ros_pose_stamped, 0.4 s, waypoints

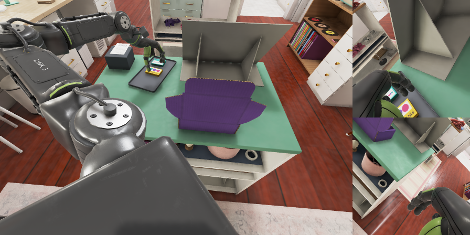R 498 -215 913, 0 -1 -100, 41 91 -1, 66, tips 15 6 124, 24 88 126, 6 87 125, -10 40 66, -22 39 60. L 310 646 828, 5 -17 -98, -94 -34 1, 72, tips 15 -3 124, 24 -90 125, 7 -90 125, -10 -40 66, -22 -39 59. Base. Head 58 52. Camera 60 65 1231, 33 52 -79, 85 -53 0
right_pose: {position: {x: 0.4977, y: -0.2152, z: 0.9127}, orientation: {x: -0.207, y: -0.978, z: 0.005, w: 0.000}}
right_gripper: {position: 0.0662}
right_thumb: {thumb_x: 0.0149, thumb_y: 0.0062, thumb_z: 0.1244}
right_index: {index_x: 0.0237, index_y: 0.0875, index_z: 0.1258}
right_middle: {middle_x: 0.0062, middle_y: 0.0874, middle_z: 0.1255}
right_ring: {ring_x: -0.0097, ring_y: 0.0400, ring_z: 0.0661}
right_little: {little_x: -0.0215, little_y: 0.0387, little_z: 0.0599}
left_pose: {position: {x: 0.3101, y: 0.6459, z: 0.8278}, orientation: {x: 0.816, y: -0.571, z: 0.072, w: 0.057}}
left_gripper: {position: 0.0718}
left_thumb: {thumb_x: 0.0155, thumb_y: -0.0032, thumb_z: 0.1243}
left_index: {index_x: 0.0241, index_y: -0.0901, index_z: 0.1250}
left_middle: {middle_x: 0.0065, middle_y: -0.0900, middle_z: 0.1251}
left_ring: {ring_x: -0.0099, ring_y: -0.0400, ring_z: 0.0660}
left_little: {little_x: -0.0216, little_y: -0.0392, little_z: 0.0595}
base: {forward: 0.0000, left: 0.0000, turn_left: 0.000}
head: {pan: 1.012, tilt: 0.908}

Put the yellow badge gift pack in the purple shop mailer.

right_pose: {position: {x: 0.4977, y: -0.2151, z: 0.9128}, orientation: {x: -0.207, y: -0.978, z: 0.005, w: 0.000}}
right_gripper: {position: 0.0658}
right_thumb: {thumb_x: 0.0150, thumb_y: 0.0056, thumb_z: 0.1243}
right_middle: {middle_x: 0.0060, middle_y: 0.0872, middle_z: 0.1252}
right_ring: {ring_x: -0.0098, ring_y: 0.0400, ring_z: 0.0659}
right_little: {little_x: -0.0211, little_y: 0.0392, little_z: 0.0595}
left_pose: {position: {x: 0.3201, y: 0.7084, z: 0.8220}, orientation: {x: 0.884, y: -0.459, z: 0.075, w: 0.042}}
left_gripper: {position: 0.0719}
left_thumb: {thumb_x: 0.0153, thumb_y: -0.0029, thumb_z: 0.1247}
left_index: {index_x: 0.0240, index_y: -0.0908, index_z: 0.1252}
left_middle: {middle_x: 0.0065, middle_y: -0.0909, middle_z: 0.1253}
left_ring: {ring_x: -0.0100, ring_y: -0.0401, ring_z: 0.0661}
left_little: {little_x: -0.0214, little_y: -0.0392, little_z: 0.0595}
